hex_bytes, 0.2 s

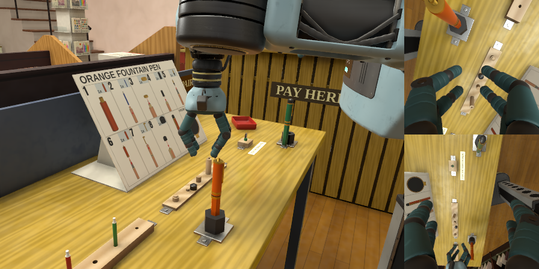R 213 67 903, 0 100 0, 91 0 -42, 112, tips 19 -66 131, 19 66 131, -19 66 131, -19 -66 131. L 16 258 632, 1 100 -6, -99 2 12, 28, tips 18 22 131, 19 -22 131, -19 -21 131, -19 22 131. Base. Camera 397, 1 34 94, 100 -4 0

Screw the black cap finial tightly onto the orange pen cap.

7FE8057FF8008008000008008008008008008008008008008008008006E886592E7BA7CEC9BC01800800800800800800800800800800800800800800800
